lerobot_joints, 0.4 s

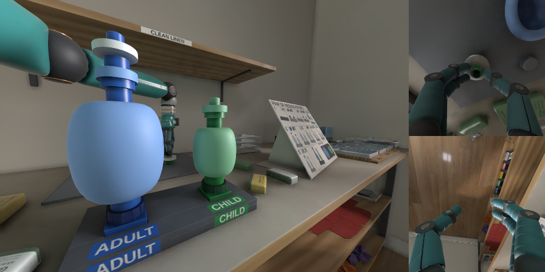R joints 113 101 -79 121 104 -85 -11, 431 -337 126, 0 0 -100, 55 84 0, 56, tips 0 -37 146, 12 36 147, -12 36 147. L joints 110 57 -77 53 -85 88 34, 670 305 64, 0 0 -100, 97 24 0, 23, tips 0 20 145, 12 -20 146, -12 -20 146. Torso joints 359. Base. Camera 181 24 184, 96 26 -11, 26 -97 0
{"right_j1.pos": 112.9, "right_j2.pos": 100.8, "right_j3.pos": -78.7, "right_j4.pos": 120.7, "right_j5.pos": 103.6, "right_j6.pos": -85.0, "right_j7.pos": -11.4, "right_grip.pos": 45, "right_thumb_x.pos": 0.0, "right_thumb_y.pos": -37.2, "right_thumb_z.pos": 145.7, "right_index_x.pos": 11.5, "right_index_y.pos": 36.1, "right_index_z.pos": 146.6, "right_middle_x.pos": -11.5, "right_middle_y.pos": 36.1, "right_middle_z.pos": 146.7, "left_j1.pos": 110.2, "left_j2.pos": 56.7, "left_j3.pos": -77.4, "left_j4.pos": 52.5, "left_j5.pos": -85.0, "left_j6.pos": 87.6, "left_j7.pos": 33.9, "left_grip.pos": 18, "left_thumb_x.pos": 0.0, "left_thumb_y.pos": 20.4, "left_thumb_z.pos": 145.2, "left_index_x.pos": 11.5, "left_index_y.pos": -19.7, "left_index_z.pos": 146.0, "left_middle_x.pos": -11.5, "left_middle_y.pos": -20.2, "left_middle_z.pos": 146.1, "t1.pos": 359.5, "forward.pos": 0.0, "left.pos": 0.0, "turn_left.pos": 0.0}

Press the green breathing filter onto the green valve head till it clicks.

{"right_j1.pos": 112.9, "right_j2.pos": 100.8, "right_j3.pos": -78.7, "right_j4.pos": 120.7, "right_j5.pos": 103.6, "right_j6.pos": -85.0, "right_j7.pos": -11.4, "right_grip.pos": 45, "right_thumb_x.pos": 0.0, "right_thumb_y.pos": -37.2, "right_thumb_z.pos": 145.8, "right_index_x.pos": 11.5, "right_index_y.pos": 36.4, "right_index_z.pos": 146.9, "right_middle_x.pos": -11.5, "right_middle_y.pos": 36.2, "right_middle_z.pos": 147.0, "left_j1.pos": 110.1, "left_j2.pos": 56.7, "left_j3.pos": -77.4, "left_j4.pos": 52.5, "left_j5.pos": -85.1, "left_j6.pos": 87.4, "left_j7.pos": 33.9, "left_grip.pos": 9, "left_thumb_x.pos": 0.0, "left_thumb_y.pos": 14.0, "left_thumb_z.pos": 145.2, "left_index_x.pos": 11.5, "left_index_y.pos": -13.5, "left_index_z.pos": 146.1, "left_middle_x.pos": -11.5, "left_middle_y.pos": -13.9, "left_middle_z.pos": 146.1, "t1.pos": 359.5, "forward.pos": 0.0, "left.pos": -0.1, "turn_left.pos": 0.0}
